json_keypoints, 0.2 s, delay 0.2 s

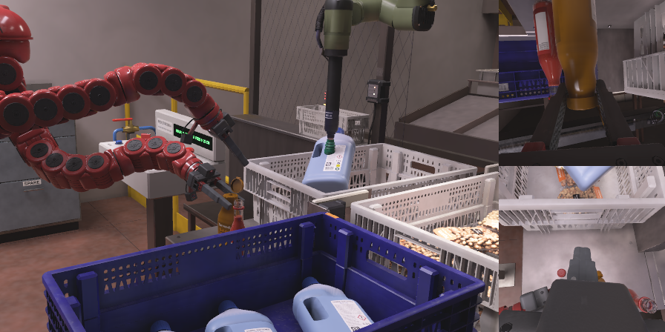R 790 181 244, 50 36 -79, 59 -81 0, 0. L 781 118 149, 82 -47 -34, 50 87 0, 37. Camera 1065 -1097 570, -19 95 -25, 98 20 2
{"right": {"points": [729.9, 137.6, 338.7, 784.2, 188.9, 244.3, 795.9, 172.7, 244.3]}, "left": {"points": [682.8, 173.7, 189.6, 794.9, 142.4, 148.8, 766.3, 92.8, 148.6]}}

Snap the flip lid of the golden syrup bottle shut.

{"right": {"points": [730.4, 132.1, 305.7, 784.6, 183.5, 211.2, 796.5, 167.0, 211.3]}, "left": {"points": [682.7, 173.6, 189.0, 793.7, 140.5, 147.9, 767.2, 94.3, 147.9]}}
